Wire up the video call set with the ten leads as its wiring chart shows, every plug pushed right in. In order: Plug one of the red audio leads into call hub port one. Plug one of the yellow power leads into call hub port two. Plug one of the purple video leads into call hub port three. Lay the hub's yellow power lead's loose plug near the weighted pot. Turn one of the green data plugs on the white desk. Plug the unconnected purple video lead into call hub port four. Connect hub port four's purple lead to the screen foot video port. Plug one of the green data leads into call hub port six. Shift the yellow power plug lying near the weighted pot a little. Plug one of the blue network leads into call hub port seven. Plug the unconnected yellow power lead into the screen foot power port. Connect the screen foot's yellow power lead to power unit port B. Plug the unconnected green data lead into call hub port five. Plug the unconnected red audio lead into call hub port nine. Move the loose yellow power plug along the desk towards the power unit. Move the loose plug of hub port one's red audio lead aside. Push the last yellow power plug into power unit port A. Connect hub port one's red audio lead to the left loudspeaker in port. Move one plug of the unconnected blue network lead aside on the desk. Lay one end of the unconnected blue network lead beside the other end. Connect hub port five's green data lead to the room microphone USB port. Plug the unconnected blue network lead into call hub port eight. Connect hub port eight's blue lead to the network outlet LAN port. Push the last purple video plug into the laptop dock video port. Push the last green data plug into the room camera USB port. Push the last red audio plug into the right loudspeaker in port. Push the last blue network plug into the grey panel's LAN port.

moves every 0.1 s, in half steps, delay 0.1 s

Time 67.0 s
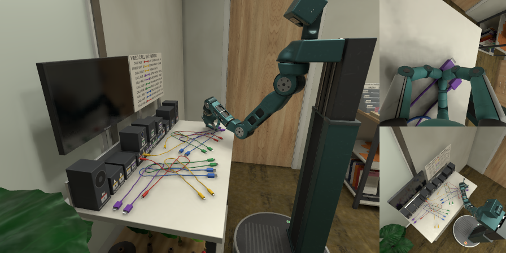C521 R546634592549581532581471449001t500489637i506503634m492505637e574609521

R497466496500498500500t500508494i492495494m512493490
R491454491500494500500t500509494
R479456471502480501500i491495493m513492489
R465466451502468501500
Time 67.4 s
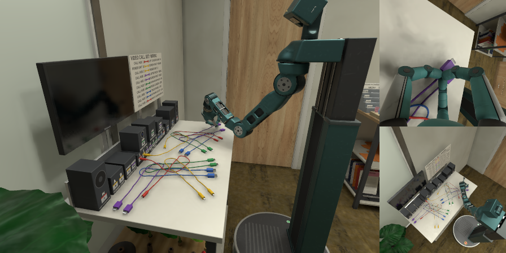C521 R544626590547581534583472452001t500490637i505503634m492505637e572607522

R452478431503456499500t500510493i490494492m514492488
R442486421501450498500t500511492i489494491m515491487
R443492419501448498500i490494492m514492488
R443492422500448500500i488493490m516491486
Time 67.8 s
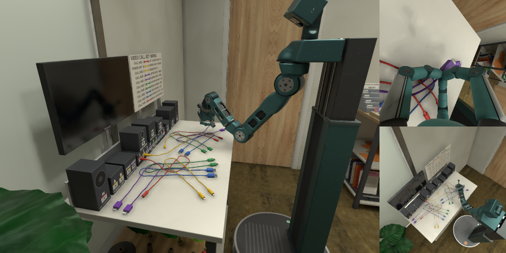C521 R533621575533581549594472483001t500490637i505503634m491505637e572611514

R443494419500448500500t500512490i487493489m517490485
R443496419502446501500t500513490m518490484
R443496419502446501500i486492488
R441496418500446500500
